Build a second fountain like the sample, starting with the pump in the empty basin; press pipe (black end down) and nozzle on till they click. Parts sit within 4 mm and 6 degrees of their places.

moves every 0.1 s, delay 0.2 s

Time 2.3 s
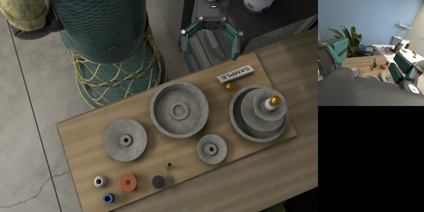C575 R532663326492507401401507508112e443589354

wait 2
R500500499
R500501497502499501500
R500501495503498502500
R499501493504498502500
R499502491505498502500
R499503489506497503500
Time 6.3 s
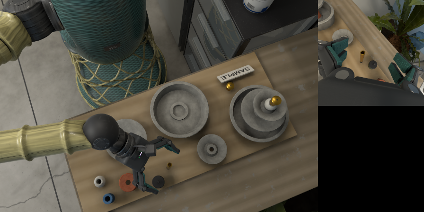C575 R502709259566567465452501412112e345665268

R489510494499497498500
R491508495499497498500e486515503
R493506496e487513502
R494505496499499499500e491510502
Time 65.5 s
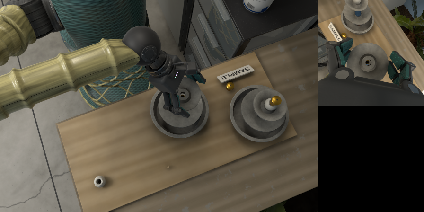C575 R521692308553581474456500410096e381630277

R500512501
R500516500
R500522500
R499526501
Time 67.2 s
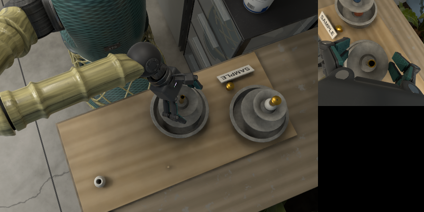C575 R521710309553581474456500410112e386636273

R496491502
R488484500
R477477495
R466478488
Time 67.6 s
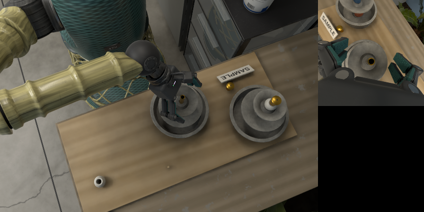C575 R520707309553581474456500410111e384635273

R459485481501500501500
R456494475501500503493e446518503
R456502471501501504500e449522503
R457509469502502504474e452524504
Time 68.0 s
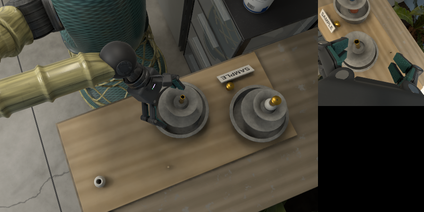C575 R505699302553581474456500410111e365636276

R459514469502502504500e454527504
R460518469501502502473
R461520469499502500500
R462522469498502498487
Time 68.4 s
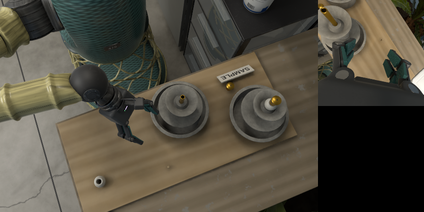C575 R486704289548584476454500411082e343647277

R464524469497502495500
R465525469496502493500
R465525470494501491500
R465524470493501490500e450549528
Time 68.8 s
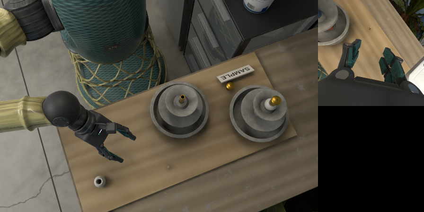C575 R469714275552580472452500412061e322662283

R465523470494502489500
R468520471494502490500
R472516475495501492500
R479511482497501495500
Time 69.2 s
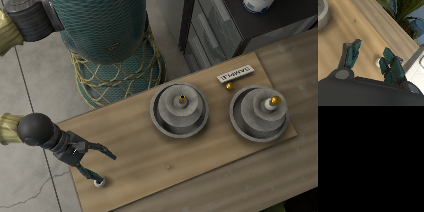C575 R454725262563569464450500413061e301682294

R486507488
R494503494
hold
R500500500
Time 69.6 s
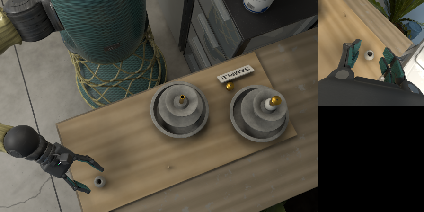C575 R446729254567563461449500414061e290692304

hold
hold
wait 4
R504501499
R508504497
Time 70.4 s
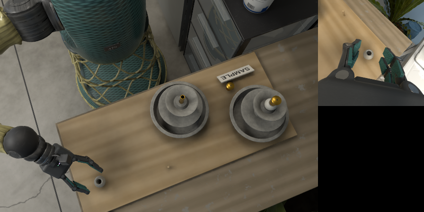C575 R445729254567563461449500414061e290692305

R511510494
R512514493
R510514495
R506513498
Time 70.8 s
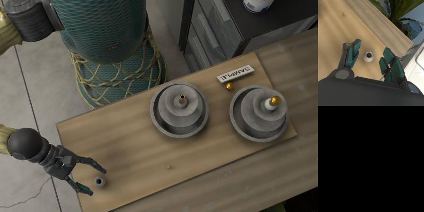C575 R448732253567563461449500414061e293691302

R503510499
R502505499
R501502500
hold
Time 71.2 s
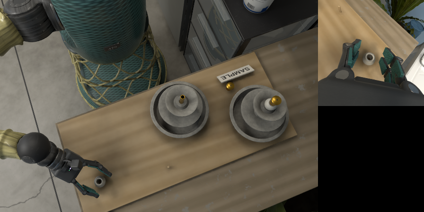C575 R451737251567563461449500414061e295691298

hold
R501500500500500500460
R501500500500500500460
R501500500500500500460
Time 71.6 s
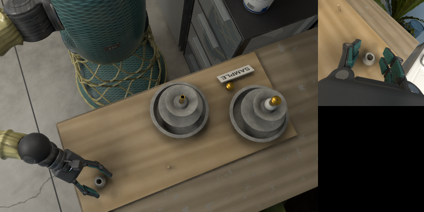C575 R451738251567563461449500414061e295692298

R500500501500500500460
R500500501500500500490
R501500500500500500490
R501500500500500500490
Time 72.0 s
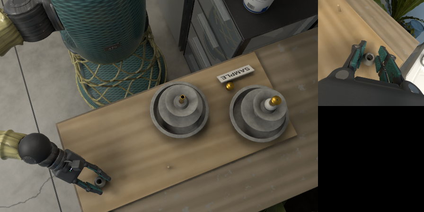C575 R451738251567563461449500414036e296692298

hold
hold
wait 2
R501495501
R503488503
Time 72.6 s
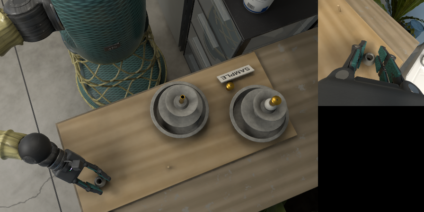C575 R451738251567563461449500414036e296692298

R509479508500498500500
R516472514500496500500e509490492
R523468521500495500500
R529468526500493500500
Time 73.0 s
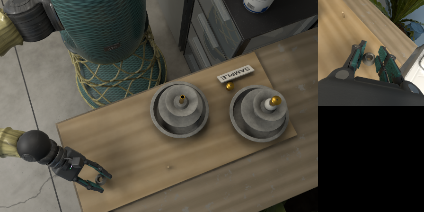C575 R454731253568563462451500413036e296689297

R534469530499492500500
R536471532500492500500
R536473532500491500500
R535474532500490500500
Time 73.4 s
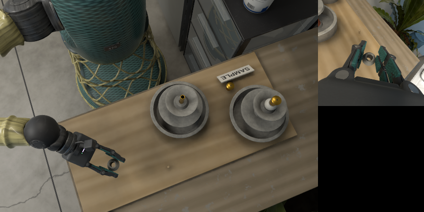C575 R467718265571563469460500408036e304681291

R535475533500490499500e531478483
R536475533500491499500e533478483
R536476533501491500500e535476484
R536476533500491500500e536475486
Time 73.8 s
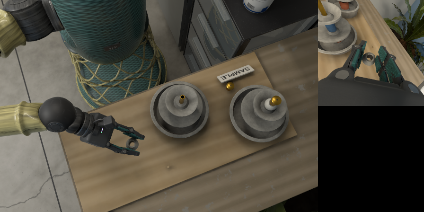C575 R482706279575563479473500404036e318669283

R537476533500491499500e538475487
R537477534500491499500e539476489
R536479534500492500500e541477490
R536481533500493500500
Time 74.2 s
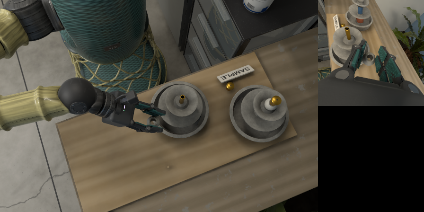C575 R498696294577563489486500401036e334658277

R532487529500494499500
R527492524500496499500
R518496516
R511498510501499500500
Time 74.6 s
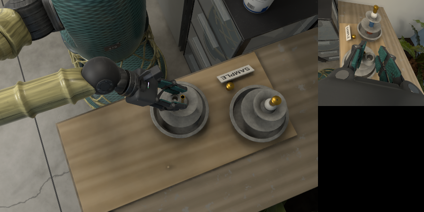C575 R513689308577563496495500400036e352648273

R505500505
hold
hold
hold
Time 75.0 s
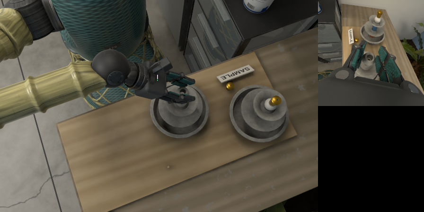C575 R517688311578563498497500400036e360644272

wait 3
R501501499
R502503497
R502507498
R501510500
R501515500
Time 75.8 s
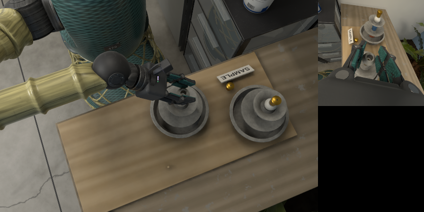C575 R518689311578563498497500400036e360645272

R500519500
R500522500
R500521501
R500516501
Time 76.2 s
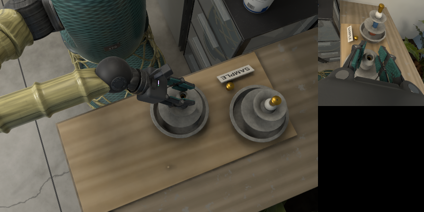C575 R518697310578563498497500400036e361647271

R500510500
hold
hold
hold
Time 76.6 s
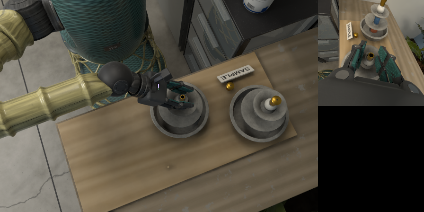C575 R518703311578563498497500400036e362650269

R500501501500500500514
hold
hold
hold
R500499500
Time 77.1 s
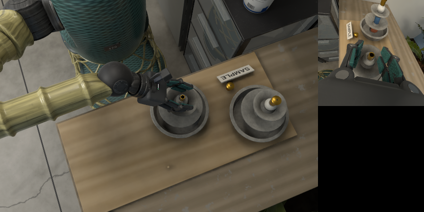C575 R518703311578563498497500400050e362650269

R498494500500502500500e498499501
R496487501500504500500
R496475503499507500500
R500466507499510500500
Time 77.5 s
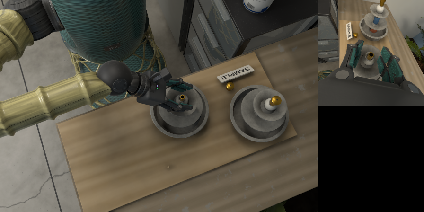C575 R517701311578563496495500400050e362650269

R514469515500513500500
R528478521500516500500
R536495524500517500500e566462513
R538510525500518500500e576469513
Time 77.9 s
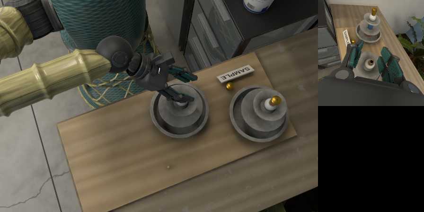C575 R520689315576563483478500402050e365638275

R535521522500518500500e579475516
R533526521499518499503e579479520
R530530521499519499500e579485522
R527534519500519500500e579491525
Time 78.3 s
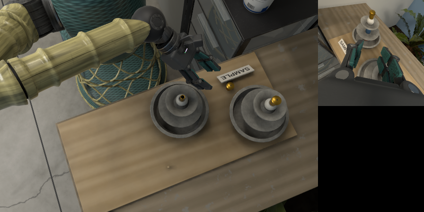C575 R536694325569563464453500412050e396624281

R526537518500518500500e577496527
R525538517499518500500e576502528
R524540516499517500500e573509528
R523541514500516500500e567514527
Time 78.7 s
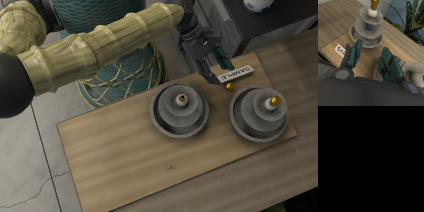C575 R548709333556562446430500428053e430619292

R519537511500513500500
R515530508500510500500
R510520505500507500500
R506512503
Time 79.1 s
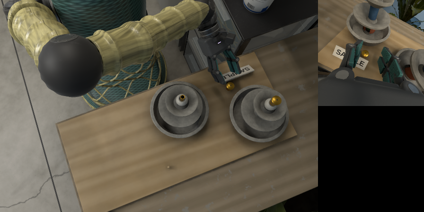C575 R557725339543562434416500445053e459624303

R503505501500501499500
hold
hold
hold
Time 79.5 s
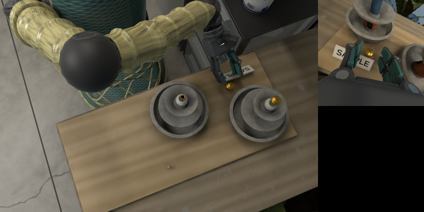C575 R559730340540562432413500450053e467628307

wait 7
R502500496
R504502492
R506505488
R508508486
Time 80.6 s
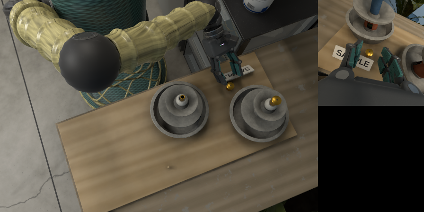C575 R560730339540562432414500450053e467628306

R507511489
R504512494
R502509498
R501505499
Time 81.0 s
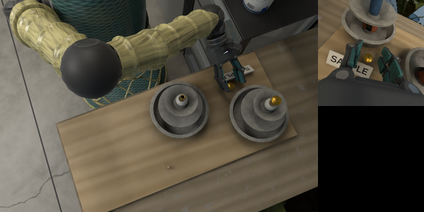C575 R563733334540562432414500450053e467631304

R500503499
hold
hold
R500500501500500500460
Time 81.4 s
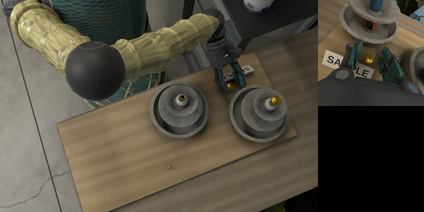C575 R563736333540562432414500450053e469633304

R500500500500500500460
R500500500500500500460
R500500500500500500463
hold
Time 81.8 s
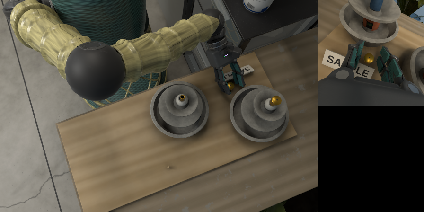C575 R563736333540562432414500450037e469633304

hold
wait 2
R498496499
R496490498
R491481496500497500500
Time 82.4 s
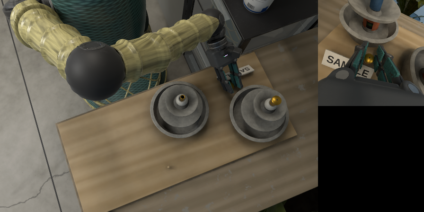C575 R563736333540562432414500450026e469633304

R485473494500495500500
R479466490500492500500
R475462488500489500500
R472460487500487500500
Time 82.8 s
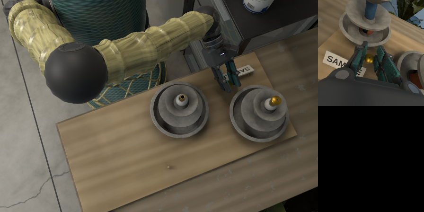C575 R558727331543562434417500445026e461628301

R471460487500486500500
R471461486500486501500
R471462485500486500500
R470463484500486500500
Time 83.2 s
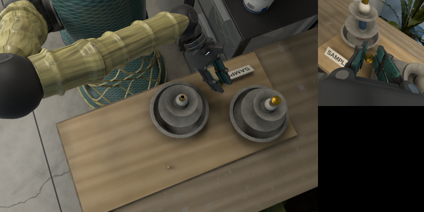C575 R546710325556562444429500429026e434620292

R468465484500486500500
R467468483500487500500
R466473482500489500500
R469481483500491500500
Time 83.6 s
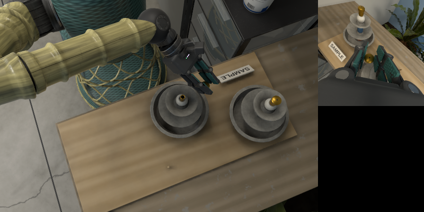C575 R532694318566562457446500416026e401620284

R474489486500494500500
R483496490
R490499494500499501500
R496500498
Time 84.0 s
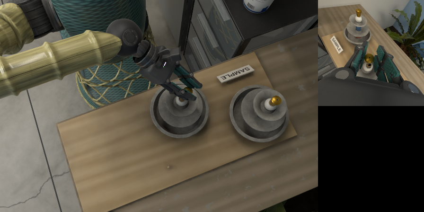C575 R519687311571561465456500410026e374625282

hold
R500500500
hold
hold
hold
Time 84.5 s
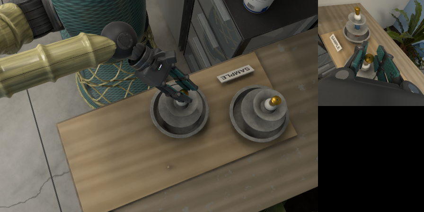C575 R517687310571562466456500410026e370626282

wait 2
R500502501
R500504502
R500505501
R501507500
R500509500
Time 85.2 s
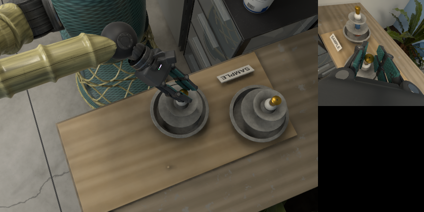C575 R517688311571562466456500410026e370626282

R500510501
R500508501
R500507500
R500508500
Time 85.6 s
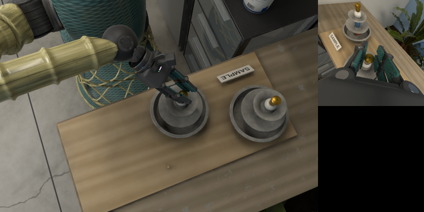C575 R517691311571561465456500410026e371627280

R500510500
R501512500
R502511500
R501511500
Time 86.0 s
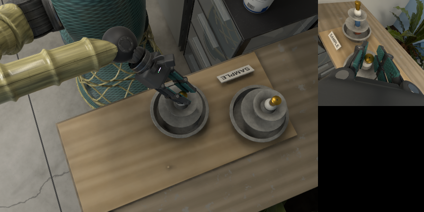C575 R517693311571561465456500410026e371628280

R501512499501500501500
hold
hold
R502507500
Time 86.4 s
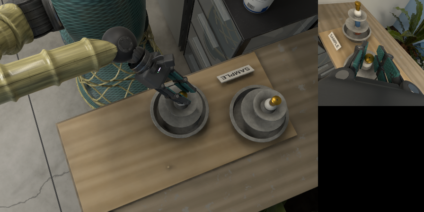C575 R517693311572561465456500410026e371629279

R502503500
R502502500
R501502500
hold
hold
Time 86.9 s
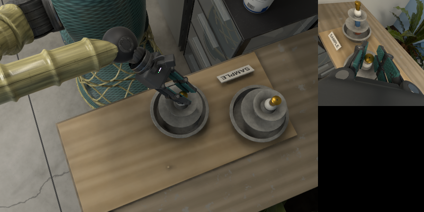C575 R517693311571561465456500410026e372628280

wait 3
R500500500
R500498500
R500497501
R501497501
R501500501
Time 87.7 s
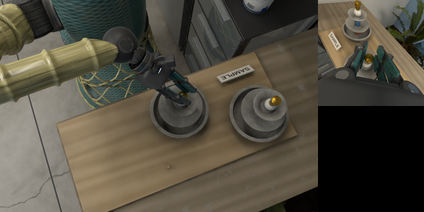C575 R517693310571562466456500410026e371628280

R500502500500500500519
hold
hold
hold
